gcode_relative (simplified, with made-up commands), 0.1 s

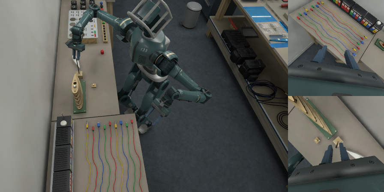R 442 -318 212, 29 17 -94, 50 -87 0, 22. L 362 439 282, 67 0 -74, 0 -100 0, 57. Base. Camera 866 794 1357, -44 -39 -81, -76 64 11

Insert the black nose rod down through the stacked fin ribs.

T1 G91 G1 X-0.1 Y0.0 Z-0.5
